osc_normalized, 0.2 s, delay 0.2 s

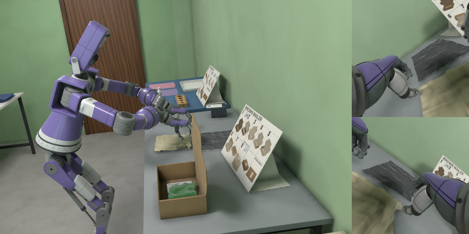R 622 -78 82, 25 1 -97, 97 0 25, 36, tips 15 21 124, 21 73 125, 4 72 125, -13 73 122. L 637 124 81, 25 0 -97, -97 -1 -25, 37, tips 15 -21 124, 21 -73 125, 4 -72 125, -12 -73 122. Base. Camera 492 -1744 779, 5 94 -33, 99 -8 -9

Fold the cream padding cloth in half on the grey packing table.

[-0.046, 0.012, 0.045, -0.002, 0.011, 0.001, 0.24, 0.000, 0.000, 0.000, 0.000, 0.000, 0.000, 0.000, 0.000, 0.000, 0.000, 0.000, 0.000, -0.062, -0.003, 0.046, 0.002, 0.016, 0.000, 0.24, 0.000, 0.000, 0.000, 0.000, 0.000, 0.000, 0.000, 0.000, 0.000, 0.000, 0.000, 0.000, 0.000, 0.000, 0.000]
